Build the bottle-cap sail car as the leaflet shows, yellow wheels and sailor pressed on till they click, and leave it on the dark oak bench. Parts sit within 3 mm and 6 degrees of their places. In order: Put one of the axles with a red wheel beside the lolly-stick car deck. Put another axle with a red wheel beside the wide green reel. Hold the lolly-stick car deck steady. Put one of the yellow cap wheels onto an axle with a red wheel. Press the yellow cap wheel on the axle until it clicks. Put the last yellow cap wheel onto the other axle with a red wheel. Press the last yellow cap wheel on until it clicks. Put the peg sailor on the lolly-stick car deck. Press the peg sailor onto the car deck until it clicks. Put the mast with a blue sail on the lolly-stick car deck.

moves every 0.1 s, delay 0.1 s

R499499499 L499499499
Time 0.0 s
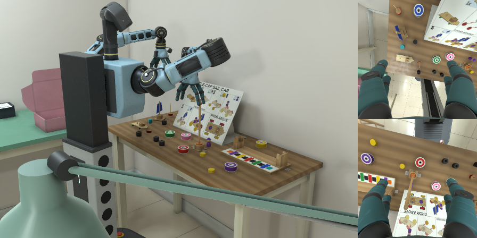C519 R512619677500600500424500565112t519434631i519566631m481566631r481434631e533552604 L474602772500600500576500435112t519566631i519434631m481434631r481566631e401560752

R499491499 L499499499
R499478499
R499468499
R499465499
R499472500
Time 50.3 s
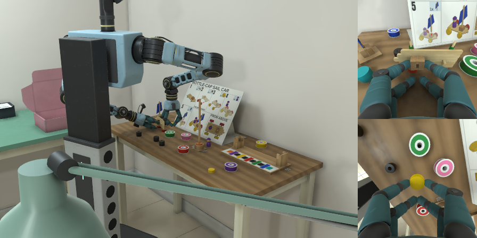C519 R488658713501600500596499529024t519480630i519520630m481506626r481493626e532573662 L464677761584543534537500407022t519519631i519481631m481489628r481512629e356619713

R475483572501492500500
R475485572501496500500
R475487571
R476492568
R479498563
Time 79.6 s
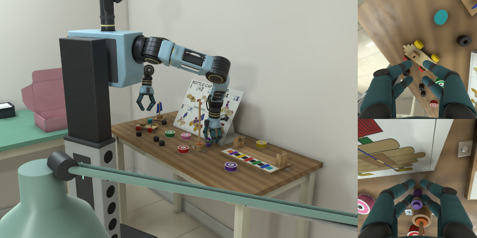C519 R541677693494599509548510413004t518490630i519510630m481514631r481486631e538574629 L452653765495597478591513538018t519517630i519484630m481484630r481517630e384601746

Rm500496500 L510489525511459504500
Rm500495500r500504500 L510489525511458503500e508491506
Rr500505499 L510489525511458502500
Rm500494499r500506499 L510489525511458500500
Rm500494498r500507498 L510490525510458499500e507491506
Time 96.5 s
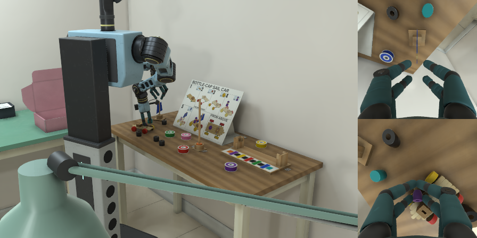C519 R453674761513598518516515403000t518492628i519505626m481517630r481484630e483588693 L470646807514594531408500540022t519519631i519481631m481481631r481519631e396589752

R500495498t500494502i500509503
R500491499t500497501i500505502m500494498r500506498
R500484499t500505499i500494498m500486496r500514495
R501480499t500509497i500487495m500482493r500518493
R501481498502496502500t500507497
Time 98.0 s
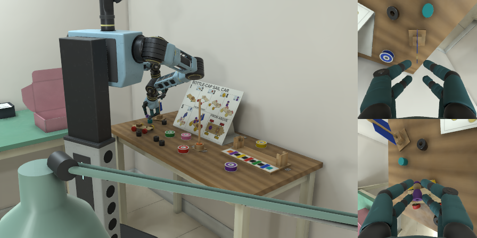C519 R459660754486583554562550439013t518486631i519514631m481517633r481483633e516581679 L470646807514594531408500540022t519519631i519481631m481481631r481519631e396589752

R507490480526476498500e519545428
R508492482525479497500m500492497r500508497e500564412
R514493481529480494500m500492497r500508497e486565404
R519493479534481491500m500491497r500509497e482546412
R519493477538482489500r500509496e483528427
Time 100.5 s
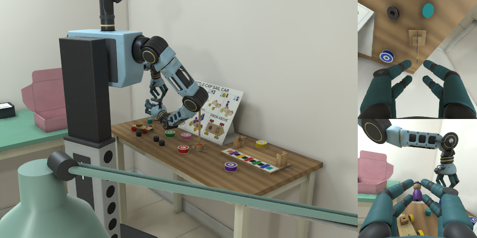C519 R460640739450476583587486548013t518486631i519514631m481516632r481484632e515608639 L470646807513594531408500540022t519519631i519481631m481481631r481519631e396589752

hold
R500499499m500483493
Rr500518493 Lt500501500m500499500r500501500
L497491496497499498500t500507500i500493500m500493500r500507500
Rm500482493 L495478492492498495500
Rr500518492 L488469479483495490500m500494500
Rm500482492r500519492 L479467462473493487500
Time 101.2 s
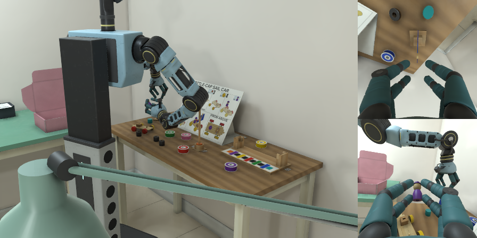C519 R460639739450476583587486548013t518486631i519514631m481516632r481484632e516607639 L470643806515595528408503539031t519524631i519477631m481477631r481524631e394589753

Rm500481492 L471472447466492485500
L466478439462492485500
L465483436461492486500
Rm500480492r500520492 L465486435460492488500
Rm500480491r500520491 L469490436460493491500
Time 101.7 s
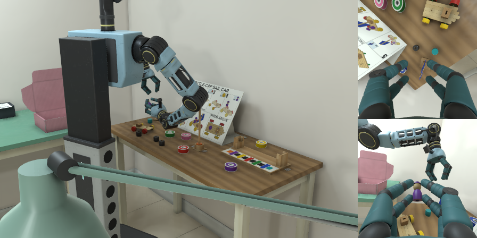C519 R459639739450476583587486548013t518486631i519514631m481516632r481484632e516607639 L459632785533594488408535519036t519526631i519474631m481474631r481526631e377595752

L475496437461495493500
L485504445467496495500
Rm500479491r500521491 L497512456475498496500
L506518467484499498500
L513522474491500499500
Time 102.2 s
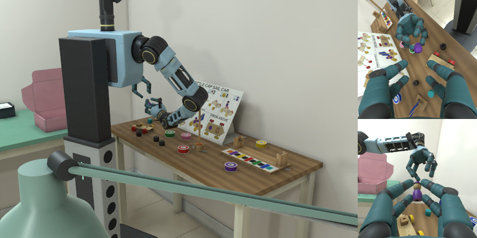C519 R459639739450476583587486548013t518486631i519514631m481516632r481484632e516607639 L450631760545574449412547491036t519526631i519474631m481474631r481526631e365604744

Rm500478490r500521490 L514523479
Rr500522490 L513521482
L510516485
L508512488t500498500i500502500m500502500r500499500
Rm500477490 L505508492t500487500i500512500m500513500r500488500
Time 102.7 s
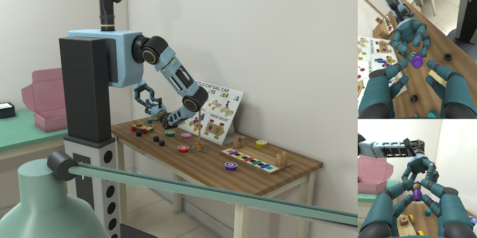C519 R460639739450476583587486548013t518486631i519514631m481516632r481484632e516607639 L456641751545569443412547487036t519526631i519474631m481474631r481526631e368609739

Rr500523489 Li500512500
Rm500477489 Li500512500m500512500r500488500
Lt500495500i500506500r500495500
Rm500476489 Lt500497499i500502499m500502499r500498499
Lt500493497i500508496m500507497r500494497
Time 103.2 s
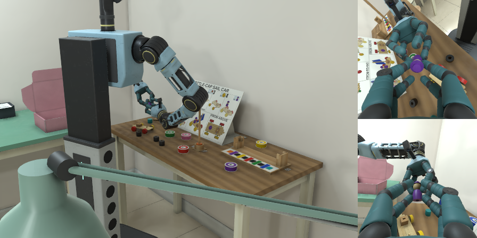C519 R460640739450476583587486548013t518486631i519514631m481516632r481484631e516607639 L457642750545569443413547487013t519514632i519485632m481487631r481513631e368609738

Rr500524489 Li500509496r500494497
Rm500476488 Lt500493497i500510496m500507497r500493497
Rm500475488r500524488 Lt500493497i500511496m500505498r500495498
Lt500492497i500513495m500505498r500495498
Lt500491497i500514495m500506498r500494498
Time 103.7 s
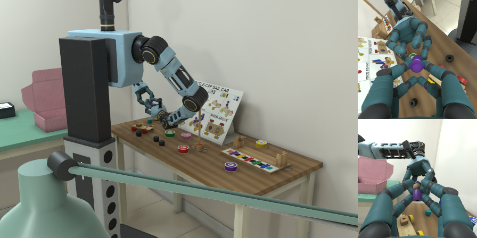C519 R460639739450476583587486548013t518486631i519514631m481516631r481484631e516607639 L457642749545569444412547487010t519512631i519486631m481494629r481507628e368609738

Rr500525488 Li500515494m500507497r500493498
Rm500474488 Lt500490496i500516493m500508496r500492497
Rm500474487 Lt500489496i500517493m500509496r500491496
Lt500488495i500518492m500510495r500490495
L500499498t500487494i500519491m500511494r500489494
Rm500473487r500526487
hold
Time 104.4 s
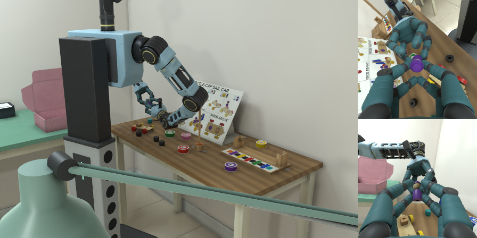C519 R460639739450476583587486548013t518486631i519514631m481516632r481484631e516607639 L457642749545569444412547487008t519511631i519487631m481495628r481506628e368609738

Rm500473486
hold
Rm500472486
Rt500493500i500507500m500479488r500519489
Rt500492500i500508500m500481489r500518490
Rm500482489r500516490
Rm500483490r500515491 Lt500488495i500520490m500511494
Rm500485491r500514492
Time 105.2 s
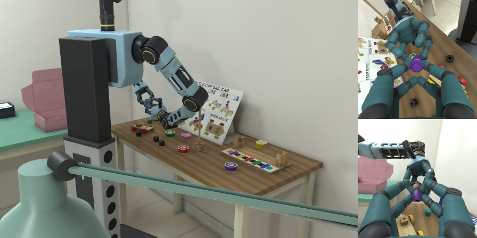C519 R460639740450476583587486548027t518478631i519521631m481516630r481484630e516607639 L457642749545569444412547487008t519511630i519487631m481495628r481506628e368609738

Rm500486492r500513493
R501501497m500487494r500513495
R506503489m500488495r500511496
R512506479m500489496
R520510466m500490497r500510497
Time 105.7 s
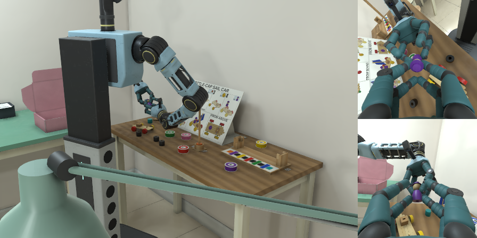C519 R460640738450476583587486548029t518478631i519522631m481516628r481483629e516607637 L457642749545569444413547487007t519511630i519487631m481495628r481506628e368609738

R522510463m500500501r500501501
R516507471m500512505r500489505
R508503485m500514505r500487505
Rr500489503
Rm500506502
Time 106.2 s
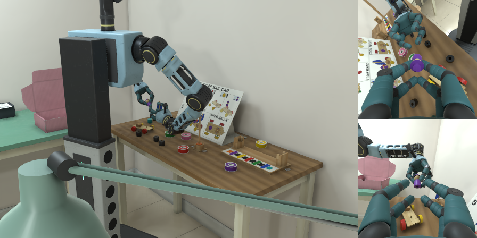C519 R467643727450476583587486548029t518478631i519522631m481516629r481484630e519604631 L457642749545569444412547487007t519511630i519487630m481495628r481506628e368609738

R499500500
hold
Rm500501500 L497496502504503500500
L493490507511507500500
L492492510518513499500
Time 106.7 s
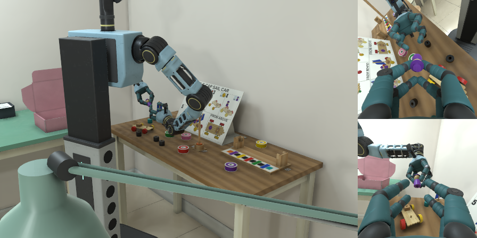C519 R467643727450476583587486548029t518478631i519522631m481522631r481478631e519604631 L457642750544570444412547489007t519511630i519487630m481495628r481506628e368608739

L494500509524518499500
L499511504527522500500e507495507
L504519499528525502500
L507523495527526503500
L508525493526527504500
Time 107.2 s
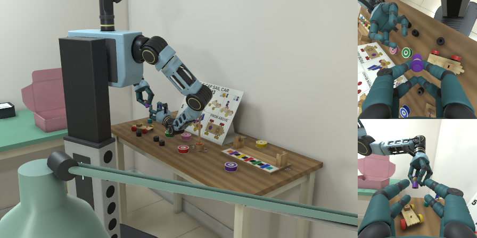C519 R467643727450476583587486548029t518478631i519522631m481523631r481478631e519604631 L455645753531587461415544531007t519511630i519487630m481495628r481506628e370606742

L507526493525528505500
L506526494524528507500
L504526495522528508500
L503525496520527509500
L502524497517524509500
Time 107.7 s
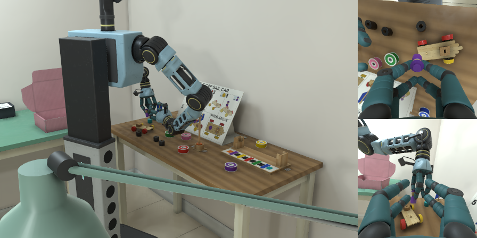C519 R467643727450476583587486548029t518478631i519522631m481523631r481478631e519604631 L458657751512598486435518574007t519511630i519487630m481495628r481506628e377604744

L502521498513519508500
L500516498509512506500
L500509499
L499503499502502501500
hold
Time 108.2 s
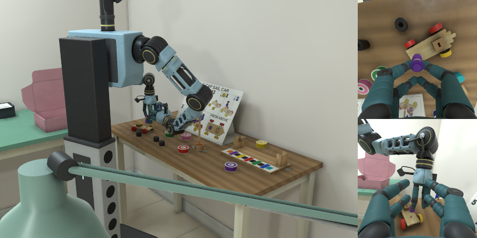C519 R467643727450476583587486548029t518478631i519522631m481523631r481478631e519604631 L458664751501600500452500588007t519511630i519487630m481495628r481506628e382604744

hold
L497508501
L496515502499500500500
L496515502
L498509501
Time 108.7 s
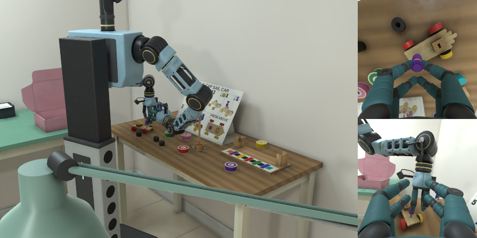C519 R467643727450476583587486548029t518478631i519522631m481523631r481478631e519604631 L458668751500600499452501588007t519511630i519487630m481495628r481506628e382605743

L499506500
L499507500
L499508499
L499508499
hold
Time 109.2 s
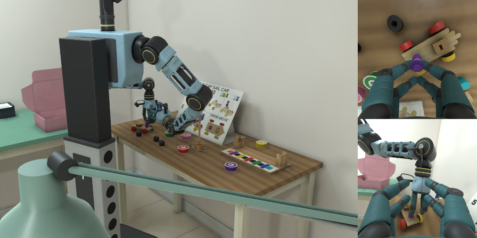C519 R467643727450476583587486548029t518478631i519522631m481523631r481478631e519604631 L457671751500600499452501588007t519511630i519487630m481495628r481506628e382605743

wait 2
Lt500491497i500515494m500509496r500492496
Lt500497499i500505498m500503499r500497499
Lt500501500i500499500m500499500r500501500
Lt500503500i500497500m500497500r500503500
Lt500505500i500495500m500495500r500505500
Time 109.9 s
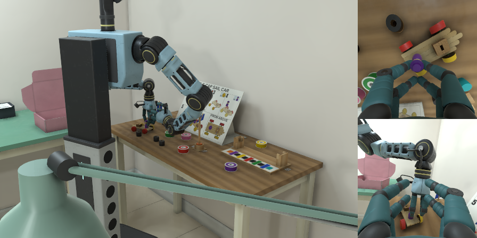C519 R467643727450476583587486548029t518478631i519522631m481523631r481478631e519604631 L457672751500600499452501588010t519512631i519486631m481493629r481508629e382605742

Lt500512500i500488500m500486501r500513501
Li500491500m500486502r500513502
Lt500506500i500495500m500488502r500511502
hold
hold
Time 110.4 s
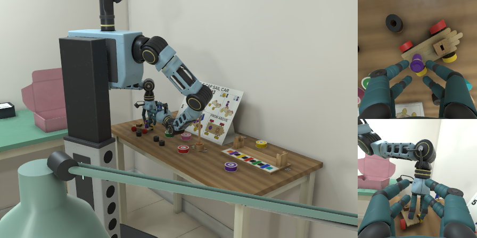C519 R467643727450476583587486548029t518478631i519522631m481523631r481478631e519604631 L457672751500600499452501588032t519524631i519476631m481479631r481521630e382605742

L500499500m500498500
L500493500r500501500
L500486500
L499477500
L498473499
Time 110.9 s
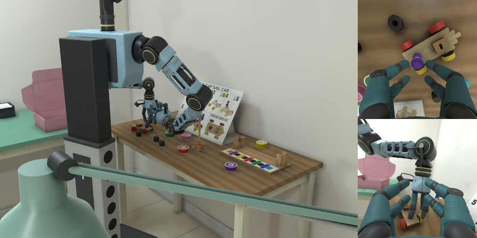C519 R467643727450476583587486548029t518478631i519522631m481523631r481478631e519604631 L458668751501600499452501588032t519524631i519476631m481476631r481523631e382605743

L497478498501500500500t500492498i500512497m500513497r500488497
L496488497t500497500i500503500m500503500r500498500
Lt500489497i500517494m500517494r500483494
Lt500502501i500497501m500497501r500503501
hold
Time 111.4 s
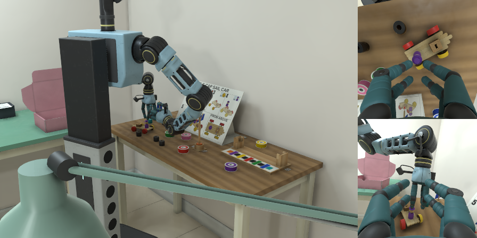C519 R467643727450476583587486548029t518478631i519522631m481523631r481478631e519604631 L457663751501600500452500588013t519516629i519487628m481487628r481513628e380604744

Lt500499502i500499503m500499503r500501503
Lt500497501i500502502m500502502r500498502
Lt500496501
Lt500495500i500505500m500505500r500495500
Lt500494500i500506500m500506500r500494500
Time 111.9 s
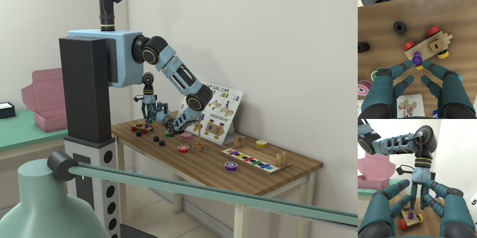C519 R467643727450476583587486548029t518478631i519522631m481523631r481478631e519604631 L457663751500600500452500588015t519516632i519485632m481485632r481515631e380604744

Lt500494500i500506500m500506500r500494500
Lt500494500i500506500m500506500r500495500
Lt500494500i500506500m500506500r500494500
Lt500496499i500506498m500506498r500494498
Lt500485492i500522488m500522488r500478488
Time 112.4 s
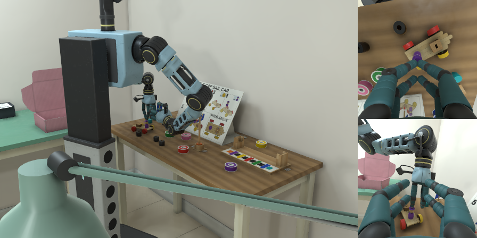C519 R467643727450476583587486548029t518478631i519522631m481523631r481478631e519604631 L457663751500600500452500588000t519507632i519493632m481493632r481507631e380604744

Lt500480489i500529482m500529482r500471482
Lt500487494i500519490m500519490r500481490
Lt500495498i500509496m500509496r500492496
Lt500499499i500503498m500503498r500497498
Lt500499499r500497498
L499502499
L500504499
L500507499t500498499m500504498
L499507499
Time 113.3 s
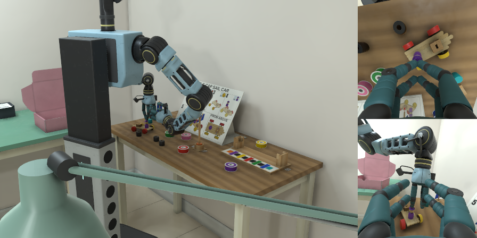C519 R467643727450476583587486548029t518478631i519522631m481523631r481478631e519604631 L457664751501600500452500588000t519506631i519493631m481494631r481507631e381604744

L499507500
L498508500t500495498i500508497m500508497r500493497
Lr500492497
hold
Lt500494498i500509497
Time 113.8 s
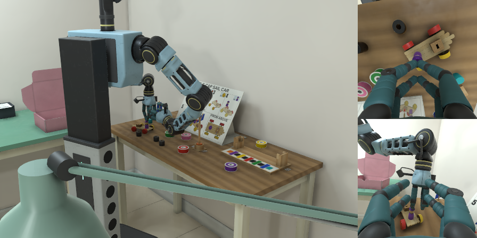C519 R467643727450476583587486548029t518478631i519522631m481523631r481478631e519604631 L457665751500600500452500588000t519507630i519493631m481494631r481506631e381604744

Lm500508496
Lt500495498i500508497m500507496r500493497
Lt500494498i500509496m500509496r500492496
L498508500
L497512500
L496515500
L496518500
L496520500
